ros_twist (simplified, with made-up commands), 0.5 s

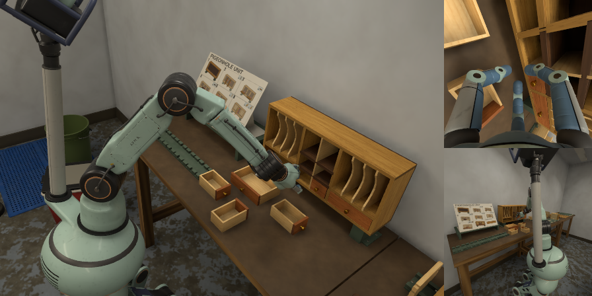R 488 -395 127, 74 -4 -67, 39 -79 48, 26, tips 0 -21 147, 18 10 147, -18 10 147. Base. Camera -446 -825 943, 63 53 -57, 67 -74 6

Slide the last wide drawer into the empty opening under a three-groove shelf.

twist: {linear: {x: -0.032, y: 0.092, z: -0.013}, angular: {x: -0.37, y: 0.33, z: 0.83}}
gripper: {position: 0.026}
thumb: {thumb_x: 0.000, thumb_y: 0.000, thumb_z: 0.000}
index: {index_x: 0.000, index_y: 0.000, index_z: 0.000}
middle: {middle_x: 0.000, middle_y: 0.000, middle_z: 0.000}
cmd_vel: {linear: {x: 0.000, y: 0.000}, angular: {z: 0.000}}
